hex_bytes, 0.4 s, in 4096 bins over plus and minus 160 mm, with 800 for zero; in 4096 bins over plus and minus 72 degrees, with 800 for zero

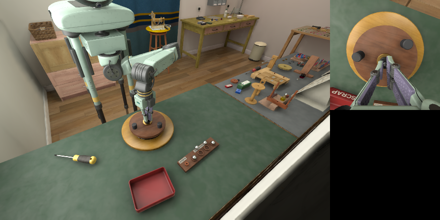R -80 529 530, 0 100 0, 65 0 76, 7. Base. Camera 619, 1 67 74, 100 -2 0

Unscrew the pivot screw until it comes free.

7F78087FF7FF7FA303F44800800800
